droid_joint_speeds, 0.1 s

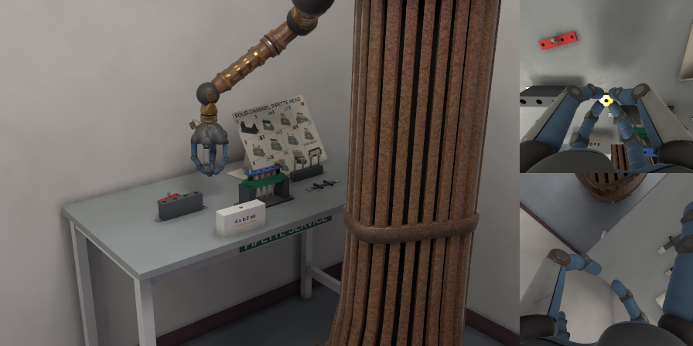R joints 59 -12 -57 121 -11 -113 -32, 471 -205 169, 0 -1 -100, 91 42 0, 32, tips 0 -25 163, 146 0 157, 0 26 163, -146 0 157. L joints -17 77 129 103 -64 -57 61, 498 485 117, 1 1 -100, 94 -35 1, 19, tips 0 19 178, 19 0 179, 0 -19 179, -19 0 178. Torso joints 590. Base. Camera -1631 800 909, 91 -21 -35, -23 -97 -1

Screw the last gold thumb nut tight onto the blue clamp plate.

[0.00, 0.00, -0.01, 0.00, 0.00, -0.01, 0.00, 0.84, 0.000, 0.000, 0.000, 0.000, 0.000, 0.000, 0.000, 0.000, 0.000, 0.000, 0.000, 0.000, -0.04, 0.35, 0.22, 0.33, -0.05, 0.19, 1.17, 0.98, 0.000, 0.000, 0.000, 0.000, 0.000, 0.000, 0.000, 0.000, 0.000, 0.000, 0.000, 0.000, -0.002, 0.000, 0.000, 0.00]
